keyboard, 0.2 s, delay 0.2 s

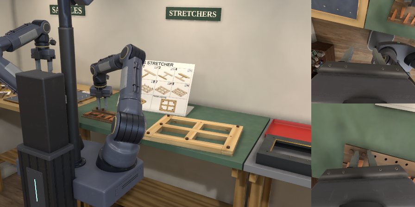R -279 524 1599, 3 98 17, 99 -1 -15, 26. L -546 321 1504, 0 100 0, 92 0 -39, 59. Base. Camera 560, 1 30 95, 100 -2 0

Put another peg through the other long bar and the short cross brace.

R> d1 s1 x26
